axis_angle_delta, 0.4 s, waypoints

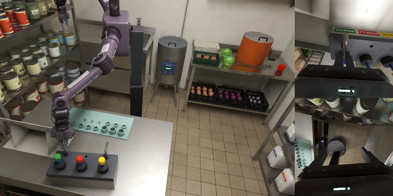R 484 -240 504, 0 0 -100, 0 -100 0, 110. L 325 758 195, 4 34 -94, -99 12 0, 12. Base. Camera -27 1449 1109, -10 -77 -63, -99 9 6

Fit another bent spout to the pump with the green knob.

right position: 0.0 0.1 0.0; rotation: 0.62 -0.77 -0.12 0.1
left position: 0.0 0.0 -0.2; rotation: -0.45 0.87 0.18 0.2; gripper: 0.7
base: 0.0 -0.1 0.0
